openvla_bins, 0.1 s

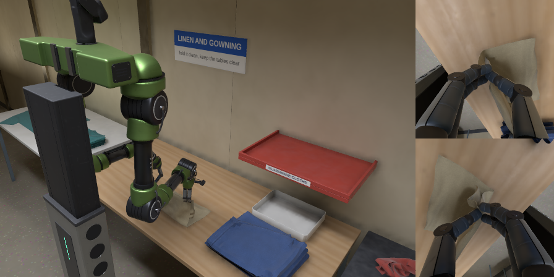R -101 314 1584, -5 92 38, -10 37 -92, 0, tips 0 -13 143, 12 -1 144, -12 -1 144. L -301 242 1732, -5 92 38, 92 -11 38, 0, tips 0 9 144, 12 3 144, -12 -1 145. Base. Camera 1107, 1 -90 -43

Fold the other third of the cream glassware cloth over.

132 129 133 126 129 131 0 128 128 128 128 128 128 128 128 128 132 129 132 127 128 129 0 128 128 128 128 128 128 128 128 128 128 128 128
